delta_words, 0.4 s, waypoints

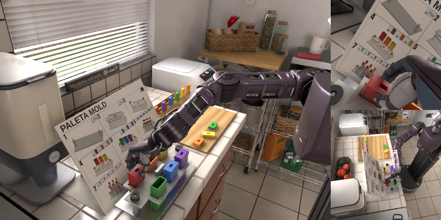R -69 539 591, -10 99 -12, -85 -2 52, 24, tips 14 21 104, 19 57 105, 6 57 104, -8 35 48, -18 34 43. Base. Camera 643, 2 48 88, 100 -3 0

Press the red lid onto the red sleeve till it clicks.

R down 2 tipright 1 open 2t500498500i500502500m500502500r500500500l500500500 B500500500
